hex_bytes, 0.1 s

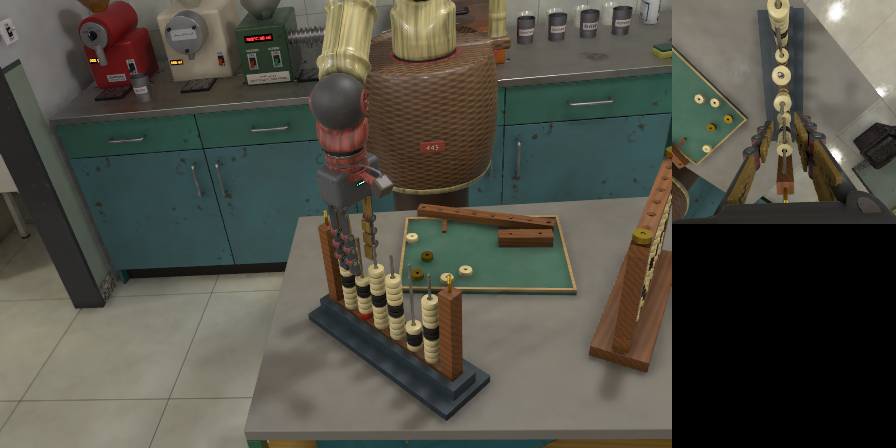R -34 597 818, 1 100 1, -76 1 -65, 35. Base. Camera 781, -7 54 84, 99 12 0

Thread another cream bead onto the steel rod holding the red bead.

8087B26FD7FE8027C7BD0800800800
